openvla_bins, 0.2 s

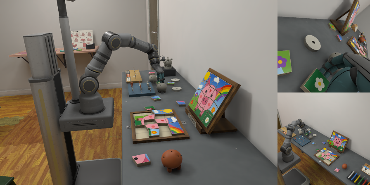R 133 -65 1331, 6 94 34, 24 31 -92, 40, tips 13 11 104, 20 64 105, 6 63 105. Base. Camera 420, -5 -94 -33

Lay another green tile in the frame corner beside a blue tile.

123 112 100 128 130 129 80 128 128 128 128 128 128 128 128 128 128 128 128
